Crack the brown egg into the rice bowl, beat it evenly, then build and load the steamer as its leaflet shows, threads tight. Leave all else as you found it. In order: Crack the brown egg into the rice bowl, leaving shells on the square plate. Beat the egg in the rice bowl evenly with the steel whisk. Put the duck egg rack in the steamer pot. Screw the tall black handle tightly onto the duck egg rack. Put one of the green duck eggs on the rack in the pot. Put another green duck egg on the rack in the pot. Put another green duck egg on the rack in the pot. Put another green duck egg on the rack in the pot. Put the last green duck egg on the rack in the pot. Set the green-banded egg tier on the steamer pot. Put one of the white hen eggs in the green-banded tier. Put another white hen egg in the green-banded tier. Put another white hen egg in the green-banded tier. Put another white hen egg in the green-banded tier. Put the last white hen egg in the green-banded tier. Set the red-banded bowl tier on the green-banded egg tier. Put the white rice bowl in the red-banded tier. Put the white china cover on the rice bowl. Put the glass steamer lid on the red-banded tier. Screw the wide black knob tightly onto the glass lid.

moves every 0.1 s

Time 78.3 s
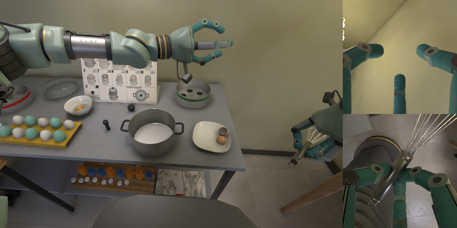C544 R593584305500600500563500423009t500477647i505504644m492504644e640525252 L536535359598501518495597525051t500534646i529484646m471483646e416524320 E504544

L463515451513521516500
L456524448513523520500e487451469
L448532449512522524500e483462470
L443539453511520527500e478475472
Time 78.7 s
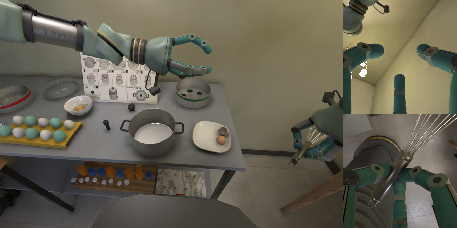C544 R593584305500600500563500423009t500477647i505504644m492504644e640525253 L523542344598519497484590541051t500534646i529484646m471483646e410506309 E504544

L440541460510517528500e476483474
L437544467508514530500e476488475
L434543473507510530500e477491476
L432542477506507531500e477493476
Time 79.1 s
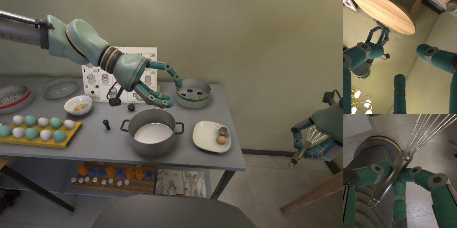C544 R593584305500600500563500423009t500477647i505504644m492504644e641525253 L498559330582555484461574555051t500534646i529483646m471483646e400501299 E504544

L430539481505504531500e476495476
L428537484505501532500e477498476
L425534487504498532500e476501475
L424531489503495531500e475504475
